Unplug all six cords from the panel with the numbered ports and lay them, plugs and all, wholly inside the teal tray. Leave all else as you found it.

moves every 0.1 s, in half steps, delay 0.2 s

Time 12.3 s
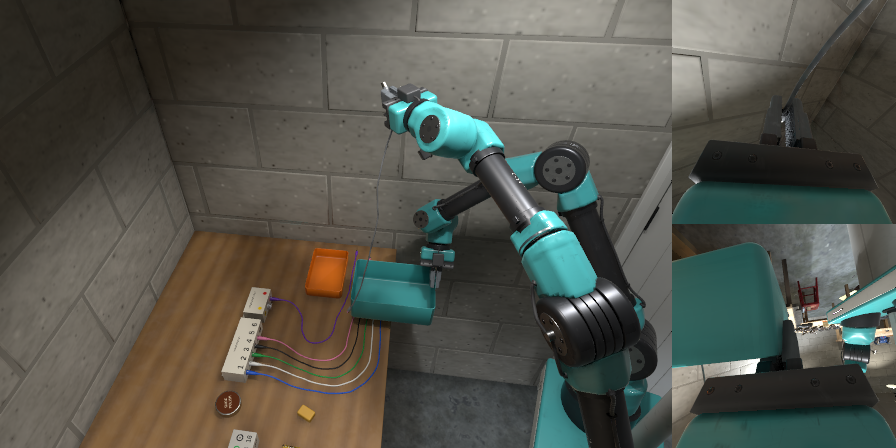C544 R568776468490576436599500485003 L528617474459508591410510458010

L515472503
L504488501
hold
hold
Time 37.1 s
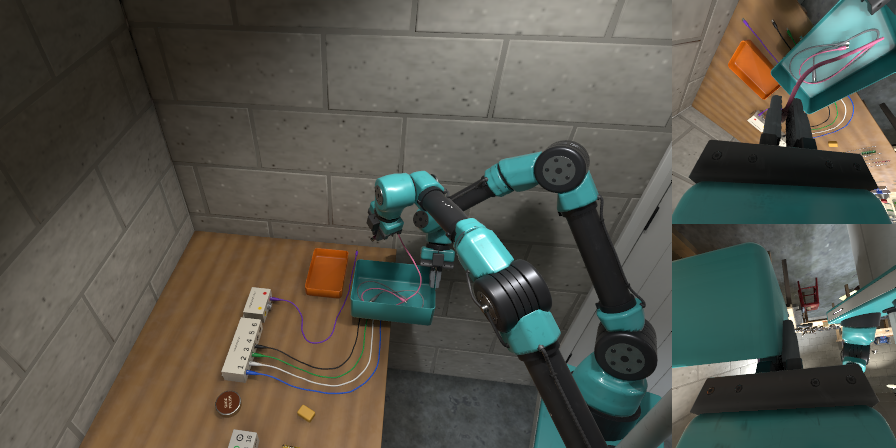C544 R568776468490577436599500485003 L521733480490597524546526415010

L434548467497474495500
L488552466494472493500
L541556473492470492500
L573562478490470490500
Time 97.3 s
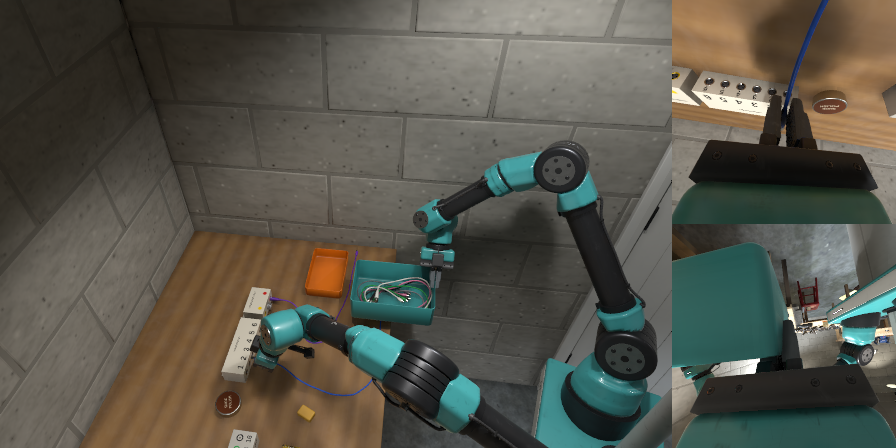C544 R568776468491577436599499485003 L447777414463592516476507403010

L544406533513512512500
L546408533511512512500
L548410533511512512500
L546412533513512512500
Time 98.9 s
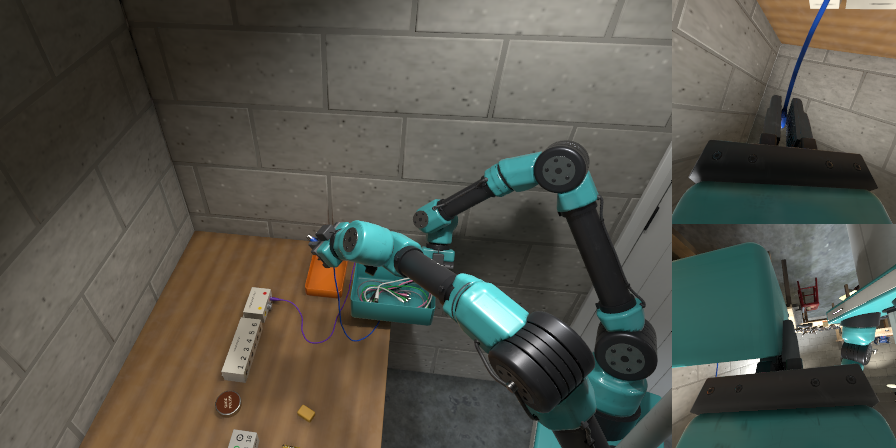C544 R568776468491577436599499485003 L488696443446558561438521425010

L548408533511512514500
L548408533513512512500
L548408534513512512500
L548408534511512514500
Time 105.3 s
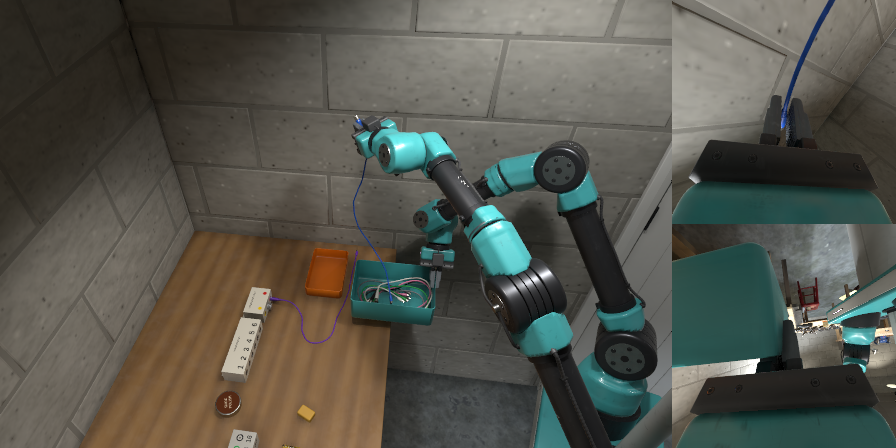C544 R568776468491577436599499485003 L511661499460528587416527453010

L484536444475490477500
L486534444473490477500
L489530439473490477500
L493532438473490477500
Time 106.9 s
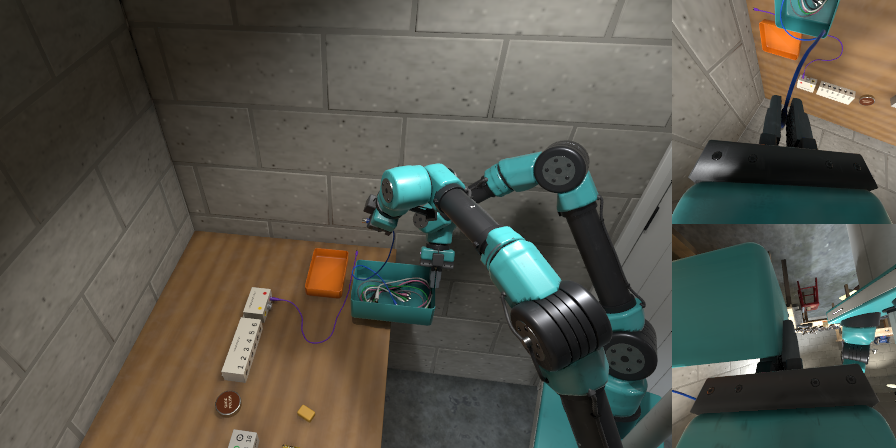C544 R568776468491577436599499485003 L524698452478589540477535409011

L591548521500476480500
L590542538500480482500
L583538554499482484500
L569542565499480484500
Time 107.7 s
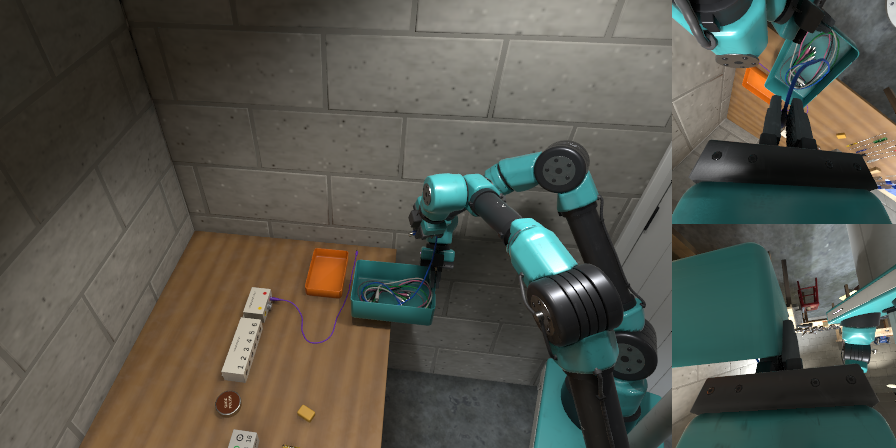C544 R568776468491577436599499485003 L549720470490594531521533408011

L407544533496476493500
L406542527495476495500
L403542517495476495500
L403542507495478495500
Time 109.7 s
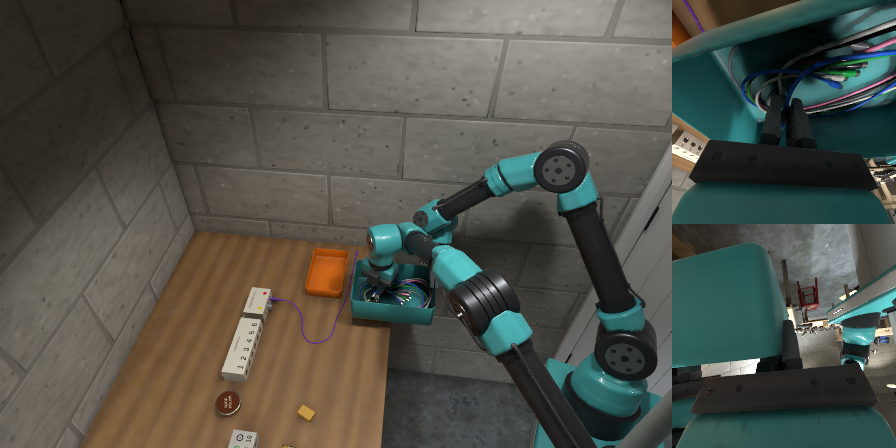C544 R568776468491577436599499485003 L526779469497600495584500446011

L500500500500500500510
hold
hold
hold
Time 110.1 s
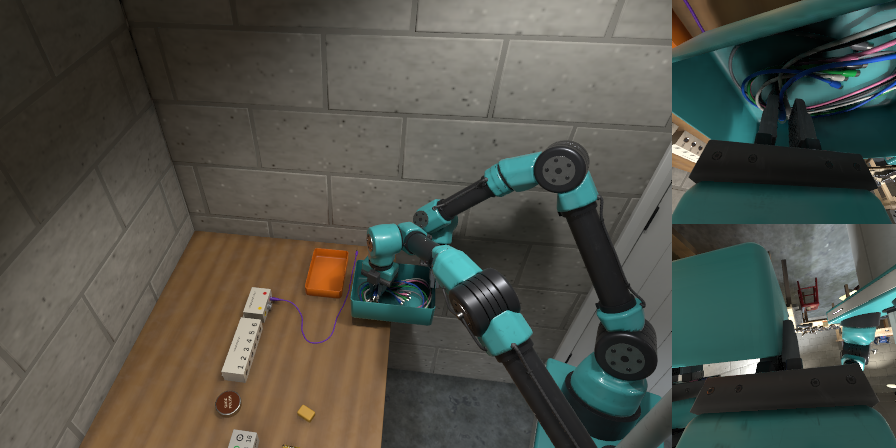C544 R568776468491577436599499485003 L526779469497600495584500446021

L500498500
L498486498
L494472499
L486446503
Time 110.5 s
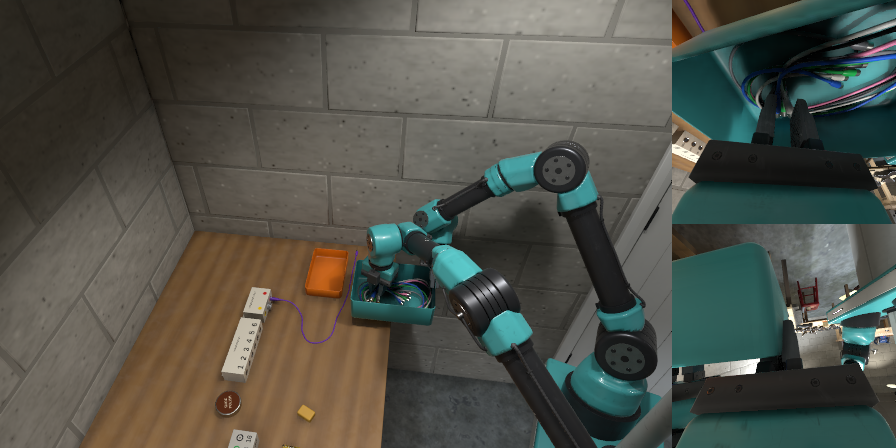C544 R568776468491577436599499485003 L526778469497600495584500446021

L486426501500504500500
L499416488500524498500
L515418474499544496504
L529434465499558496500
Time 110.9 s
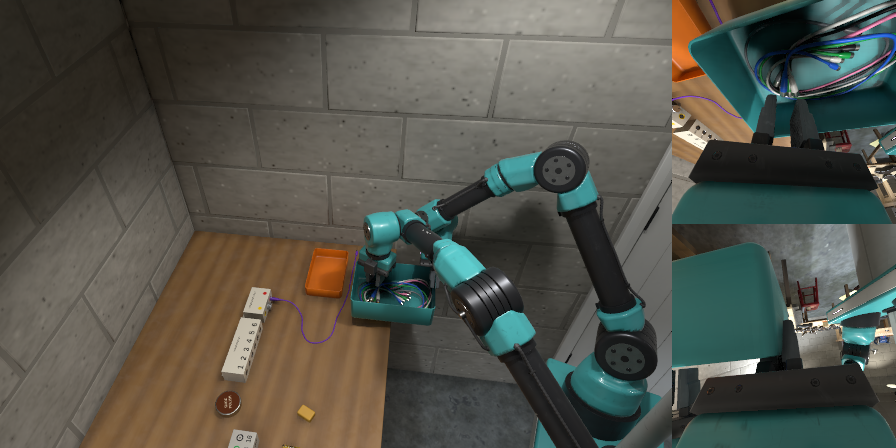C544 R568776468491577436599499485003 L524763468497600495580500440021

L539454461499566496506
L544458458499570494500
L544460458499570494506
L546462457499570494500
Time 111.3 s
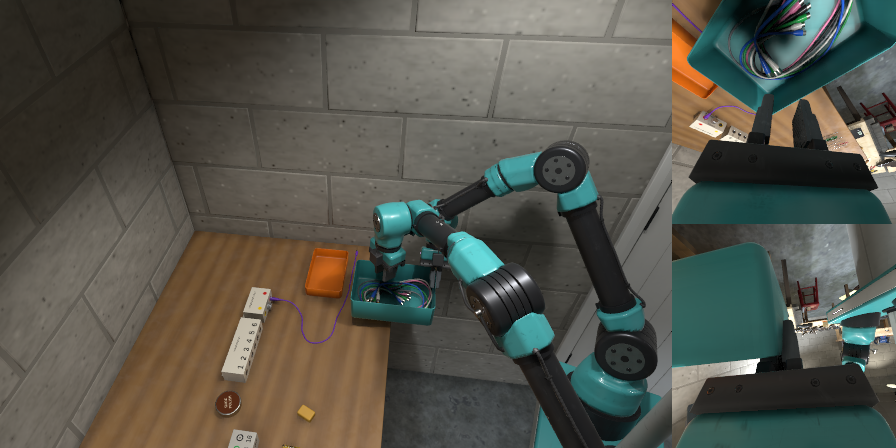C544 R568776468491577436599499485003 L532751460498600496542497409027

L544464458499568494509
L546464455499570494500
L546466455499570494514
L547468455499570494500
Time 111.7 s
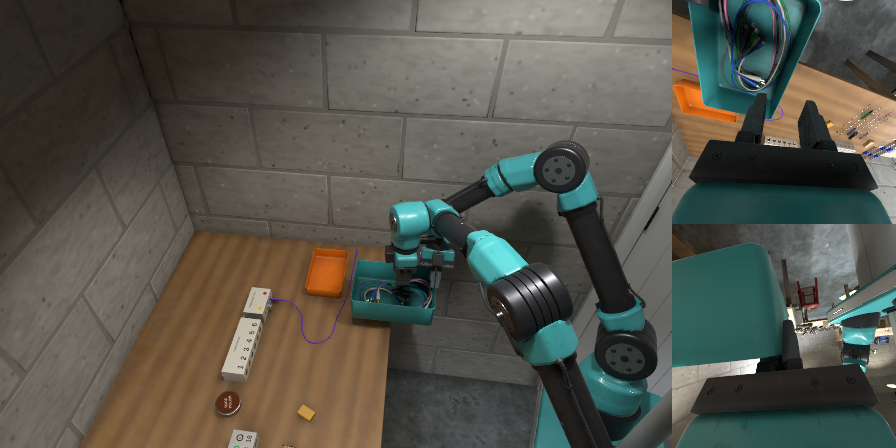C544 R568776468491577436599499485003 L542743450499600496489496401042

L549468454499570494521
L549470454499570494500
L547472453499570494523
L547472453499568494500
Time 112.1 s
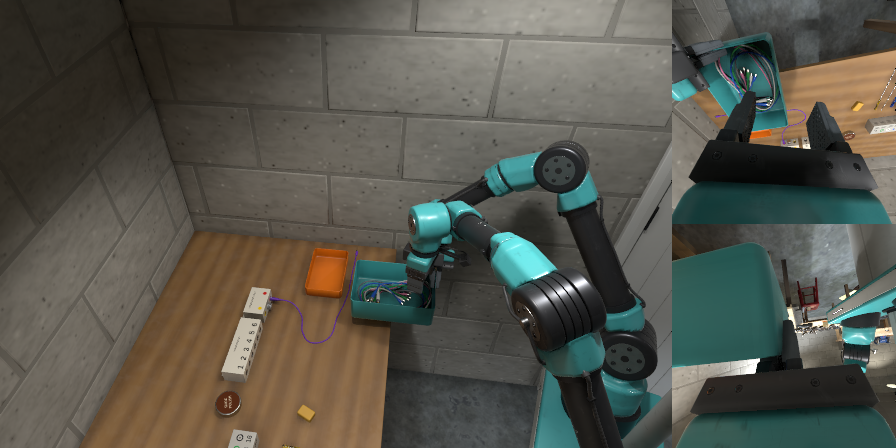C544 R568776468491577436599499485003 L553736440501600496439497420071

L546474455499564494514
L534480468499550496500
L524486478499534496500
L512494489498516498500
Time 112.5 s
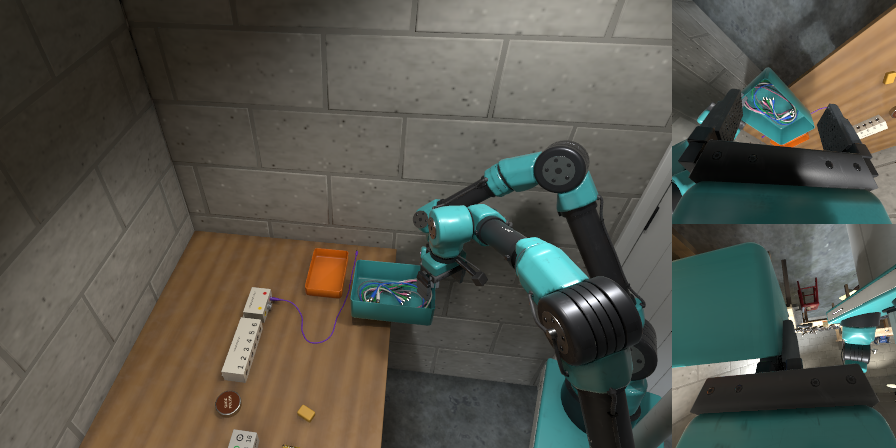C544 R568776468491577436599499485003 L562730431502600495410500457094

hold
L500500500500500500500
hold
R496498501 L500500498
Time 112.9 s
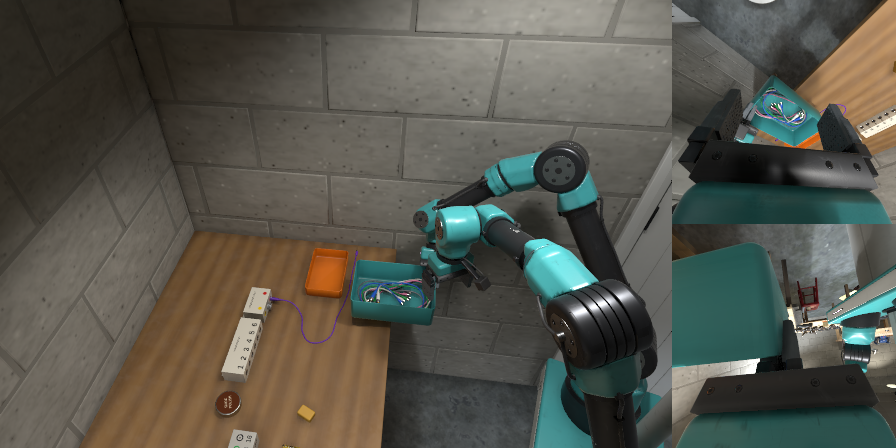C544 R568776468491577436599499485003 L564729430503600494407500463094

R486498501499506504500 L498500490
R471498500499514504500 L497500478
R449496501501524504500 L493500460
R433494502500530502500 L489500441
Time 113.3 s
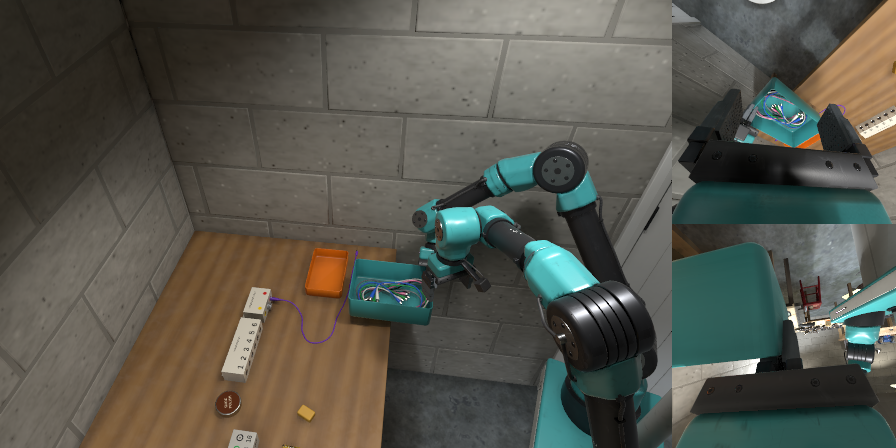C544 R565776468487576437598500480003 L563729427503600494407500463094

R425494502498534502500 L487500423
R423494502499536504500 L488500415
R423494502501536504500 L488500419
R423494502501534504500 L489500433
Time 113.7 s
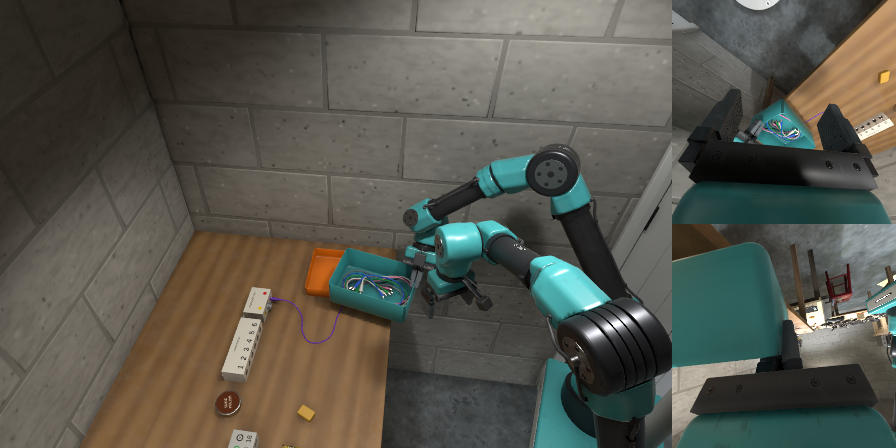C544 R549775468472576442590499456003 L561729412503600494407500463094

R421494503499536504500 L494500454
R423496504499534504500 L496500472
R422494507501534504500 L497500486
R420496507501534504500
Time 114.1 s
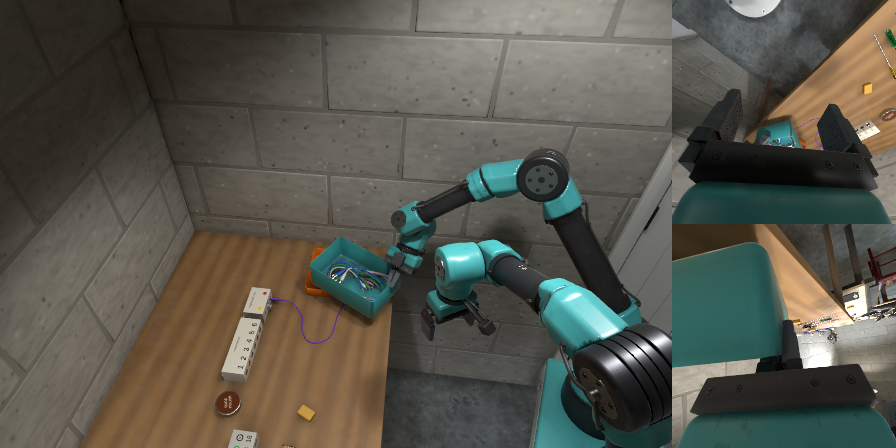C544 R532775469457576451574499433003 L559730401503600494407500463094

R416494508501534504500
R410496511500536502500
R406494512503536503500
R407496514503534503500
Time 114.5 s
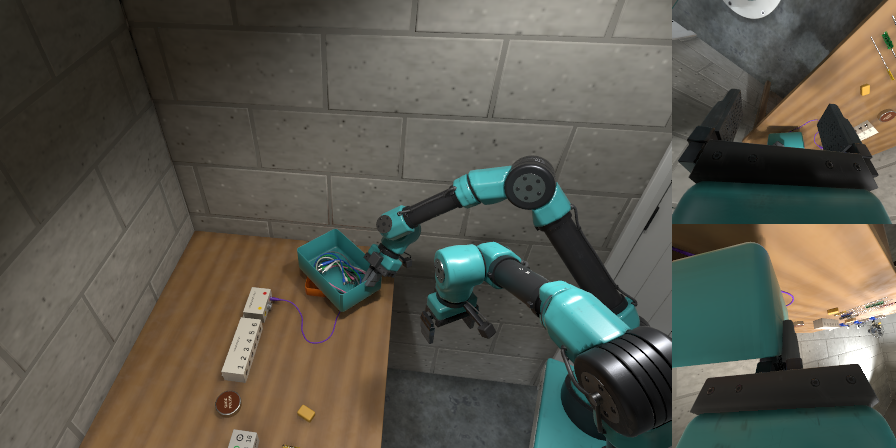C544 R513774470446576464554498416003 L559730400503600494407500463094

R399496516503534503500
R396496519503534503500
R394496521503534503500
R393496523503532503500
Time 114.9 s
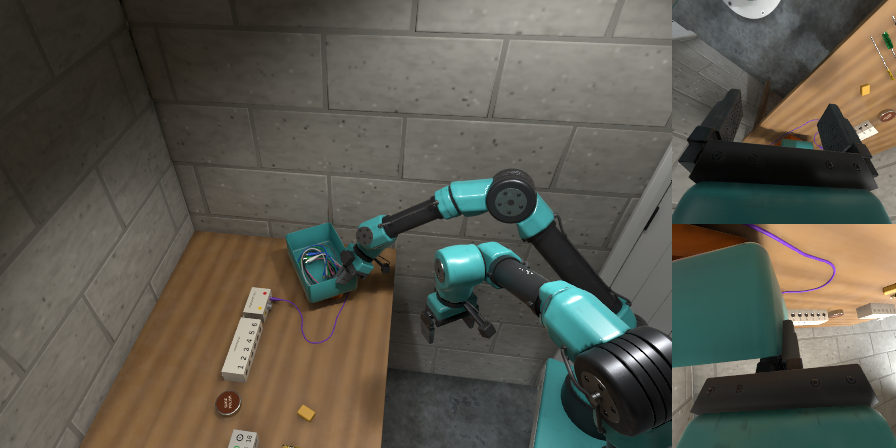C544 R492774474439577480530499405003 L559730400503600494407500463094

R393498523503532503500
R393498523503532503500
R394496523503530503500
R401500524503528503500
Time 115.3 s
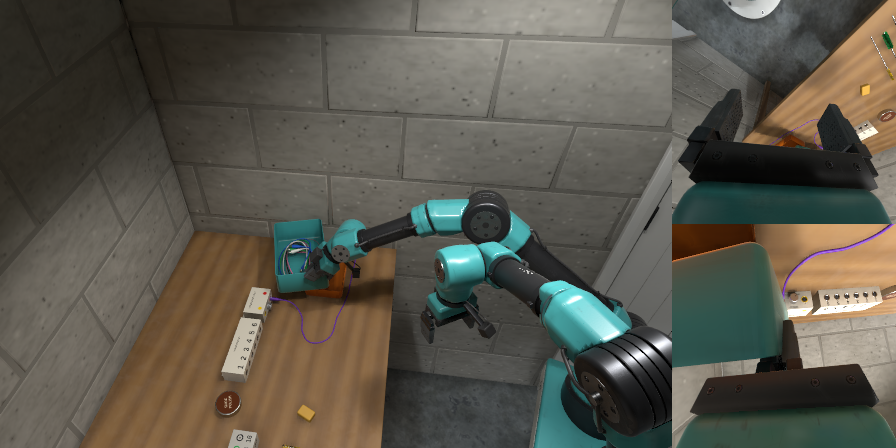C544 R468774479436577495505498400003 L559730400503600494407500463094

R415518523503522503500
R433540521504516501500
R458552515504510501500
R481552508
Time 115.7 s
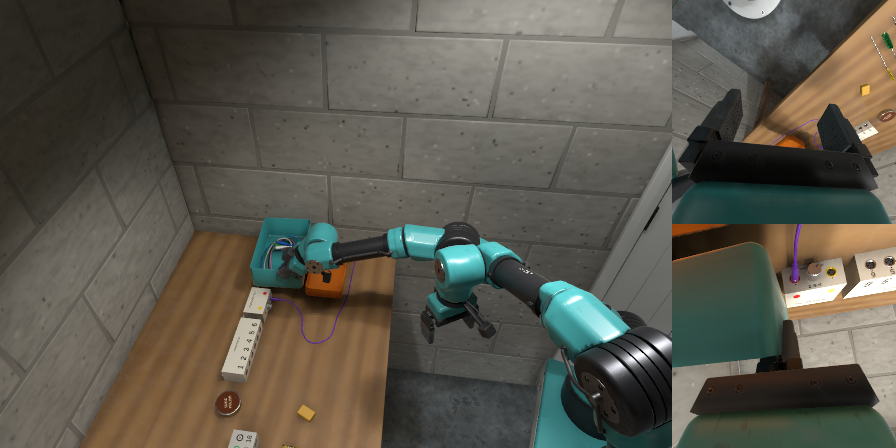C544 R450779483436577506488498401003 L559730400503600494407500463094

R493540508 L502500500
R497528503503500497519
R498512502
hold
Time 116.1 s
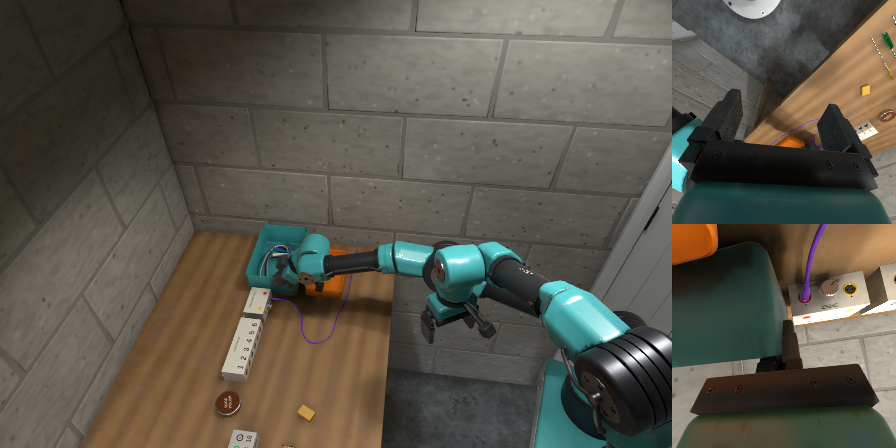C544 R447788484436577508487499401006 L559730400503600494407500463094

hold
R500500498
R504492499
R508480498500500500503
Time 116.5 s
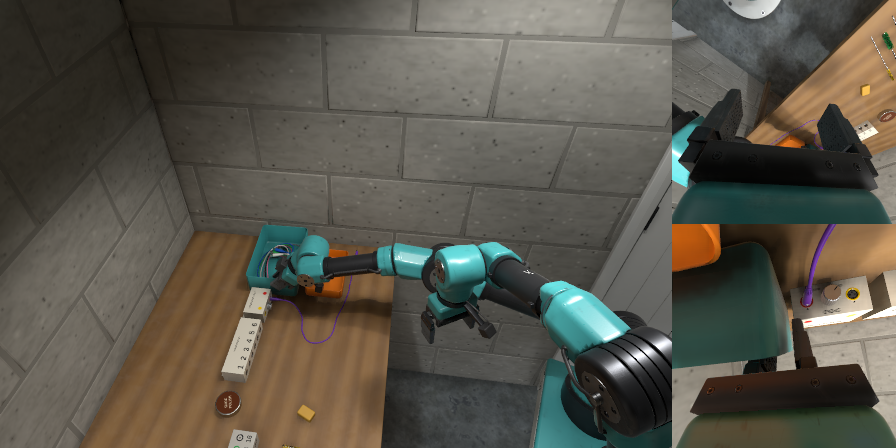C544 R447789484437577508487500401022 L559730400503600494407500463094

R516462499
R524448497500500500511
R537438500499500496500
R552438503498500490522
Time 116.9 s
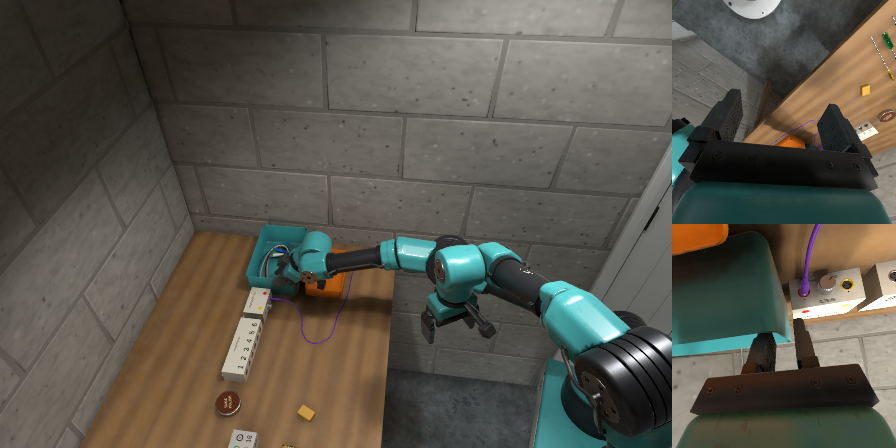C544 R451781484436577509487500401034 L559730400503600494407500463094

R566442510497500484500
R575448514497500478530
R579448516497500476500
R579448514497500476527
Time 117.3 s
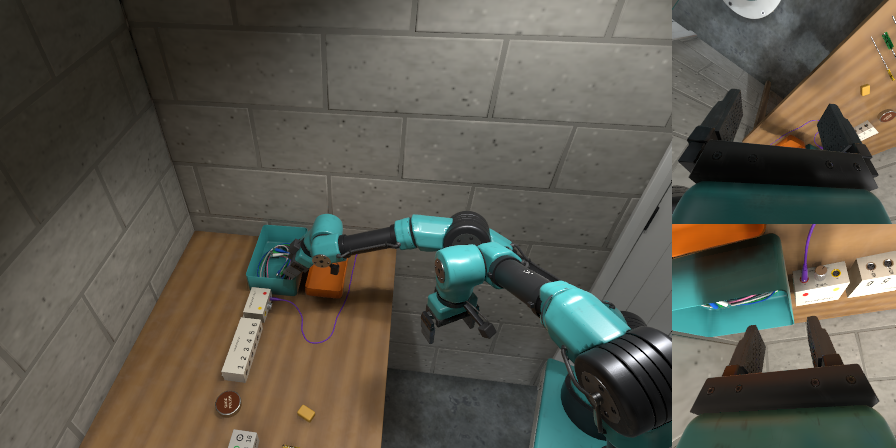C544 R464768486445583507487500401063 L559730400503600494407500463094

R570454513497500478500
R562458511496500480513
R545472509497500484500
R528482506498500490500
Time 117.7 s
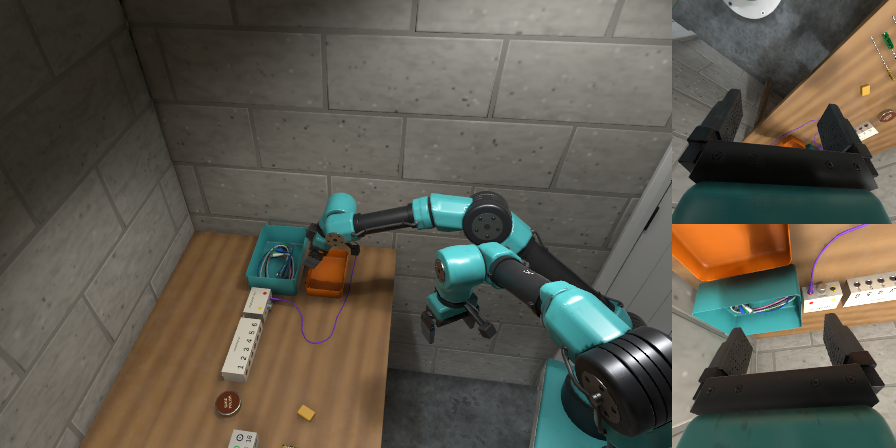C544 R480757488458591505487500401094 L559730400503600494407500463094

R511494504
R504498501500500498500
R500500500
hold
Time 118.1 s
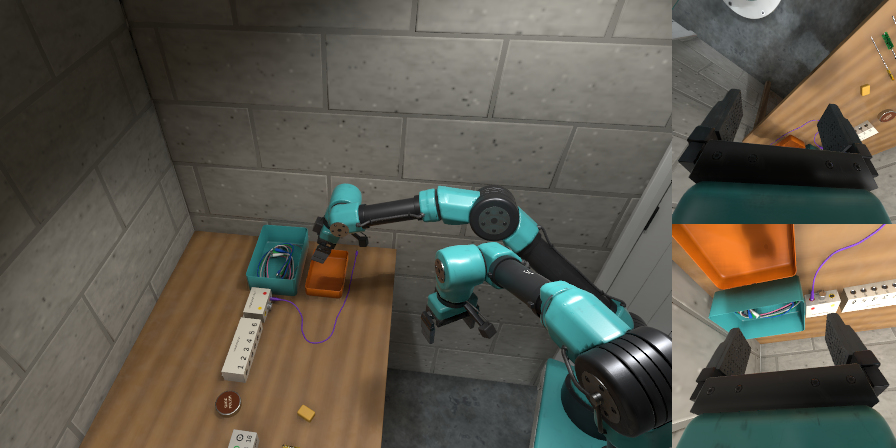C544 R483755489463593505487500401094 L559730400503600494407500463094

hold
hold
hold
hold
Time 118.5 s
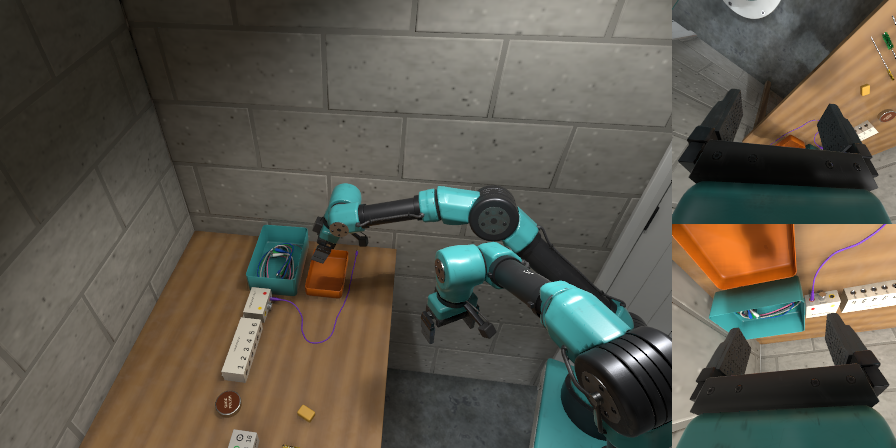C544 R483755489463593505487500401094 L559730400503600494407500463094

hold
hold
hold
hold
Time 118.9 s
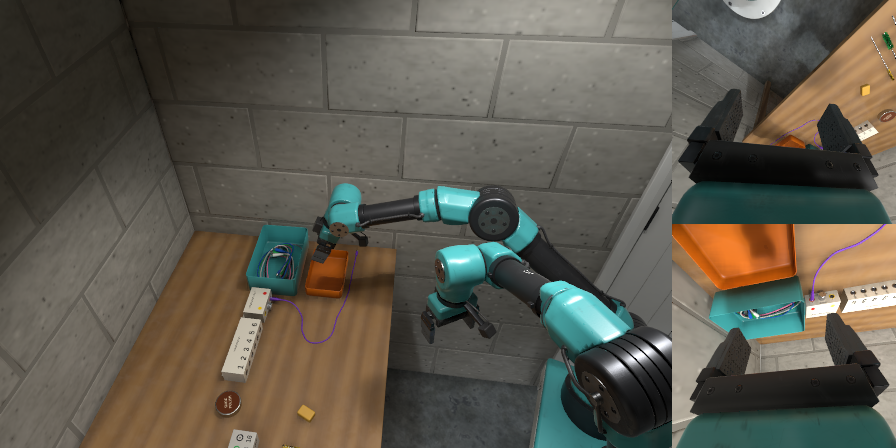C544 R483755489463593505487500401094 L559730400503600494407500463094

done
